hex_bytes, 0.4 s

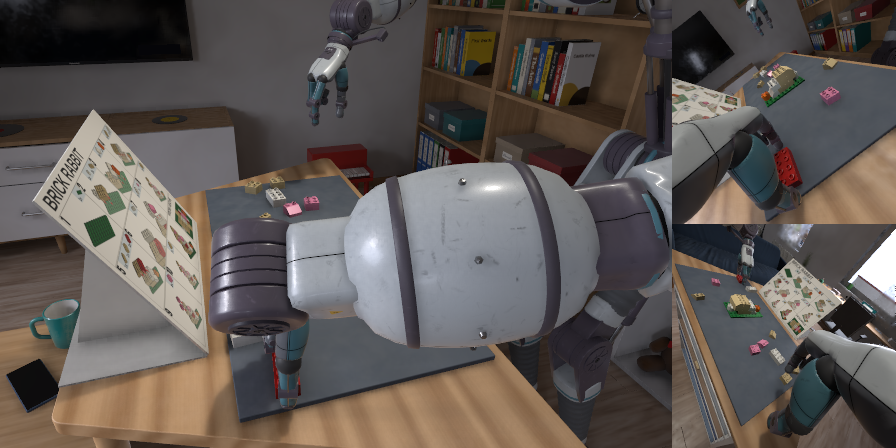R -19 289 1143, 0 100 0, -64 0 -77, 48, tips 21 11 153, 21 105 154, 9 54 92. L -64 438 437, 0 100 2, 19 2 -98, 49, tips 21 -11 153, 21 -106 155, 9 -54 93. Camera 471, 0 47 88, 100 -1 0

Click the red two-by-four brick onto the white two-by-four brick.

8007FF800800800800980800800800800800800800800800807803805800800800A317FE7BB800800842800800800800
